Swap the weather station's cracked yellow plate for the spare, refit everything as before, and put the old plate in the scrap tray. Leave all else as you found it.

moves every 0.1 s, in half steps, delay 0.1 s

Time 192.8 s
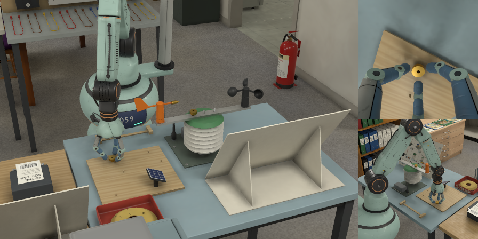C529 R443736607500600500595500532035t500475646i522512647m478513646e447595646

R500506500
hold
hold
Rt500505500i495498500m505497500
Rt500511500i490495500m510494500
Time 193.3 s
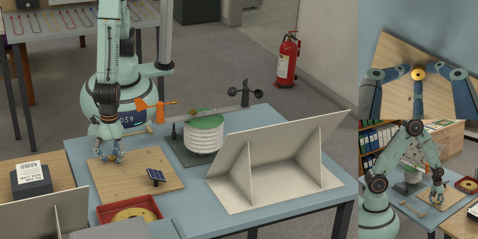C529 R443737607500600500595500531035t500475646i522512647m478513646e447596644

Ri490495500
Rt500502499i495497498m504498498
Rt500503497i493495495m506496496
Rt500505496i491494494m508495494
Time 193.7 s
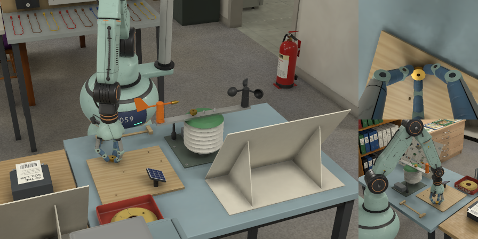C529 R443737607500600500595500531022t500482647i517510648m484509647e447596645

R500498500t500506497i492495495m508496496
R501486502
R505470505m507497497
R524450518
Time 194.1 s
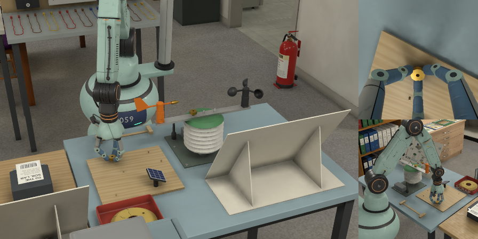C529 R443736607500600500595500531020t500481645i516509646m485508645e447595645

R547434534m506496497
R572430548t500507497
R589432558
R601432557501500498500
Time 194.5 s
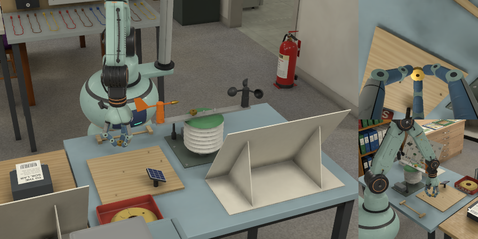C529 R452723614499600499595501531020t500481645i516509645m485508645e451586659

R603434550
R606436543
R612434537
R614436528
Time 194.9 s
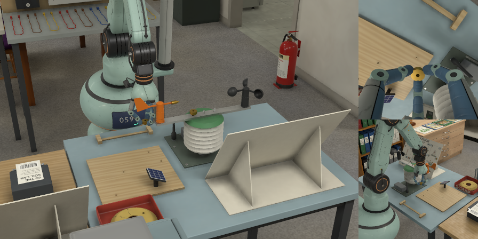C529 R475709625499600499595501531020t500481645i516509645m485508645e454579677

R618438519
R619442508
R622444499
R625452485
